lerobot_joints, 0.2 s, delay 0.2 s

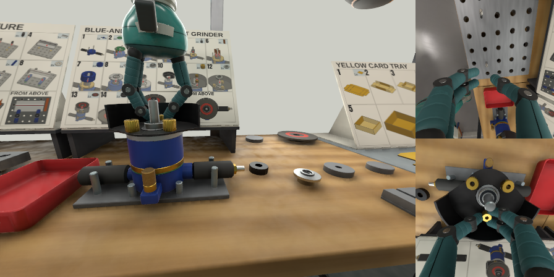R joints 117 35 -68 98 92 -95 -9, 457 42 121, 8 4 -100, -13 99 3, 5, tips 0 -11 145, 12 12 146, -12 10 146. L joints 114 118 -75 113 -69 98 14, 373 452 195, 0 0 -100, 98 -17 0, 19, tips 0 19 145, 12 -18 146, -12 -18 147. Torso joints 397. Base. Head -6 16. Camera 190 -10 150, 96 -10 -27, -11 -99 0
{"right_j1.pos": 116.5, "right_j2.pos": 35.4, "right_j3.pos": -67.7, "right_j4.pos": 98.0, "right_j5.pos": 92.1, "right_j6.pos": -94.5, "right_j7.pos": -8.8, "right_grip.pos": 4, "right_thumb_x.pos": 0.0, "right_thumb_y.pos": -10.9, "right_thumb_z.pos": 144.6, "right_index_x.pos": 11.5, "right_index_y.pos": 12.3, "right_index_z.pos": 145.7, "right_middle_x.pos": -11.5, "right_middle_y.pos": 9.9, "right_middle_z.pos": 145.8, "left_j1.pos": 114.2, "left_j2.pos": 117.8, "left_j3.pos": -74.8, "left_j4.pos": 113.3, "left_j5.pos": -69.1, "left_j6.pos": 98.1, "left_j7.pos": 13.6, "left_grip.pos": 15, "left_thumb_x.pos": 0.0, "left_thumb_y.pos": 18.6, "left_thumb_z.pos": 145.1, "left_index_x.pos": 11.5, "left_index_y.pos": -17.7, "left_index_z.pos": 146.5, "left_middle_x.pos": -11.5, "left_middle_y.pos": -17.7, "left_middle_z.pos": 146.7, "t1.pos": 396.8, "forward.pos": 0.0, "left.pos": 0.0, "turn_left.pos": 0.0, "pan.pos": -6.1, "tilt.pos": 15.8}

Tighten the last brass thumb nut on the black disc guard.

{"right_j1.pos": 118.2, "right_j2.pos": 35.9, "right_j3.pos": -69.0, "right_j4.pos": 100.5, "right_j5.pos": 90.8, "right_j6.pos": -93.8, "right_j7.pos": 25.2, "right_grip.pos": 0, "right_thumb_x.pos": 0.0, "right_thumb_y.pos": 13.8, "right_thumb_z.pos": 130.8, "right_index_x.pos": 11.5, "right_index_y.pos": -7.6, "right_index_z.pos": 136.5, "right_middle_x.pos": -11.5, "right_middle_y.pos": -9.1, "right_middle_z.pos": 136.8, "left_j1.pos": 114.6, "left_j2.pos": 117.9, "left_j3.pos": -74.4, "left_j4.pos": 113.1, "left_j5.pos": -68.9, "left_j6.pos": 98.6, "left_j7.pos": 13.6, "left_grip.pos": 15, "left_thumb_x.pos": 0.0, "left_thumb_y.pos": 19.5, "left_thumb_z.pos": 145.1, "left_index_x.pos": 11.5, "left_index_y.pos": -18.5, "left_index_z.pos": 146.5, "left_middle_x.pos": -11.5, "left_middle_y.pos": -17.6, "left_middle_z.pos": 146.8, "t1.pos": 394.3, "forward.pos": 0.0, "left.pos": -0.1, "turn_left.pos": 0.0, "pan.pos": -6.2, "tilt.pos": 15.8}
